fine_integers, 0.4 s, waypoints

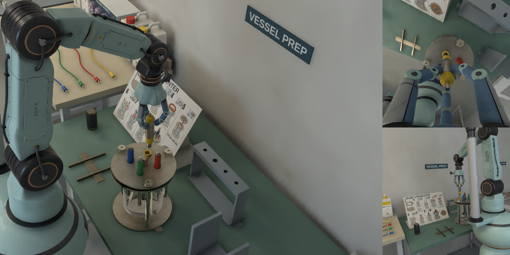R 355 26 1140, 0 0 -100, -9 -100 0, 21, tips 0 -16 146, 17 10 146, -17 11 146. Base. Camera -193 -899 2036, 46 61 -65, 83 -55 8
35451,2637,114021,31345,-1360,66,2150,0,-1625,14597,1689,963,14588,-1737,1097,14633,0,0,0

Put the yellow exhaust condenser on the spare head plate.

35117,2858,112221,31369,-1505,-7,748,0,-171,13874,-144,8,13551,293,-153,13489,-25,21,-1
